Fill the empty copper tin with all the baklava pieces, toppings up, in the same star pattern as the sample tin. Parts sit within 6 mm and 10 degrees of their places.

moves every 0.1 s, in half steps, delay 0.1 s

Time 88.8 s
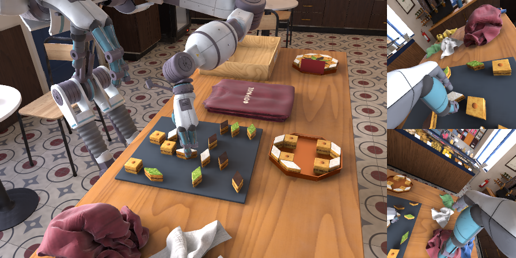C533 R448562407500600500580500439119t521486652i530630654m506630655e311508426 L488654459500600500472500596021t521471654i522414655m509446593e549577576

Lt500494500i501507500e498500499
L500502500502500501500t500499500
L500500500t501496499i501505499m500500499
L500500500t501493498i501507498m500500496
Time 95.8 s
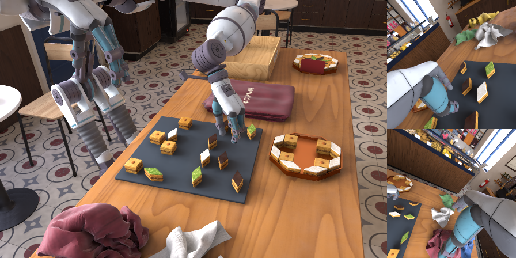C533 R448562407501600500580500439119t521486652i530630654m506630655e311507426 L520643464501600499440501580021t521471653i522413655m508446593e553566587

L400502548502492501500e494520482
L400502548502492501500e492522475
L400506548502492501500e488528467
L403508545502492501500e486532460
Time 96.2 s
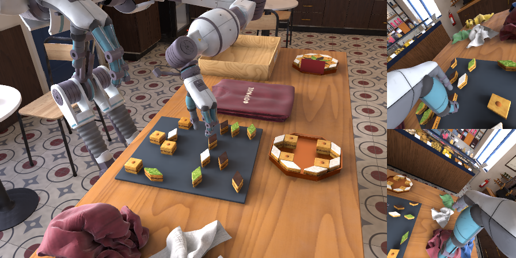C533 R448562407500600500580500439119t521486652i530630654m506630655e311507426 L499644474500600499436501577021t521471653i522413655m508446593e552571584

L409510543500492500500e484534459
L422512537500492500500e483534458
L442510528502494501500e483528466
L461508517502496501500e489518476
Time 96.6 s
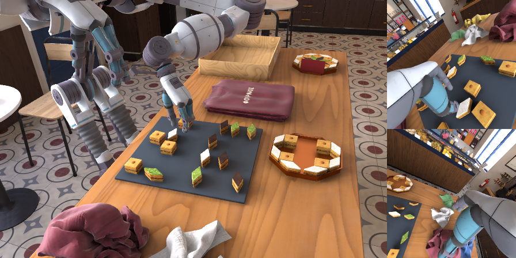C533 R448562407500600500580500439119t521486652i530630654m506630655e311508426 L483645482500600499432501573021t521471653i522413655m508446593e549577577

L480506509
L491504505
hold
hold
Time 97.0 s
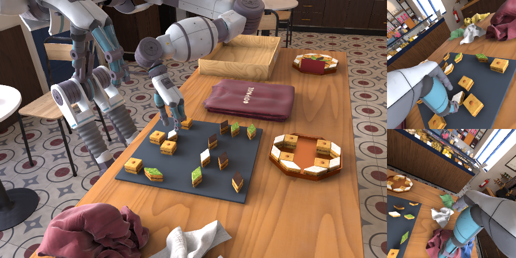C533 R448562407500600500580500439119t521486652i530630654m506630655e311508426 L475647485500600499430501572021t521471653i522413655m508446593e547580574

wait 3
L500516497
L500532497503500500500
L498542499
L500536500500502500500t500498500i500502500
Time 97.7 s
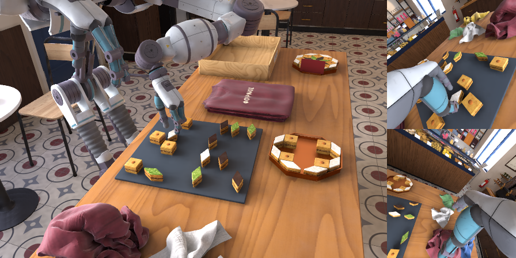C533 R448562407500600500580500439119t521486652i530630654m506630655e311508426 L475650485500600500430500572021t521471653i522413655m508446593e547582573

L500528500t500495500i500505500e499510504
L502516501t500495500
L500506500t500495500i501505500
Lt500496500i501505500
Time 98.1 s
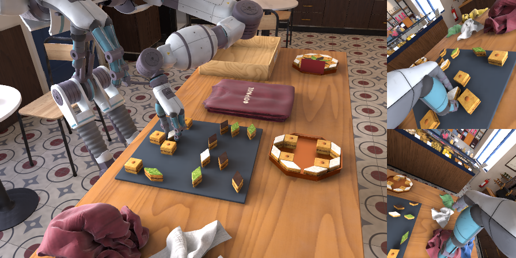C533 R448562407500600500580500439119t521486652i530630654m506630655e311508426 L475656485500600500431500572015t522467653i523417655m508446593e546585574

Lt500496500i501505500
L500498500t500499500i500502500
L500486500t500496499i500505499m500500497
L500470500t500495498i500505498m500501496
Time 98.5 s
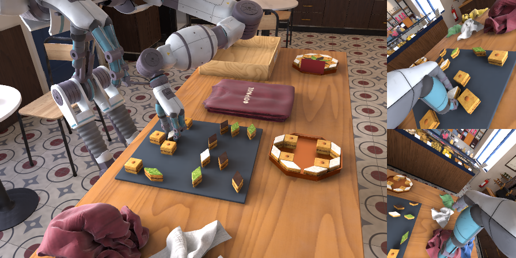C533 R448562407500600500580500439119t521486652i530630654m506630655e311508426 L475656485500600500431500572012t522465654i523419655m508445593e546585574

L500452500t501492498i501508498e507472495
L506446499500498500500m500500496e508466496
L525458497500492500500m500500496e509472507
L549478496502484501500m500500496e509482520
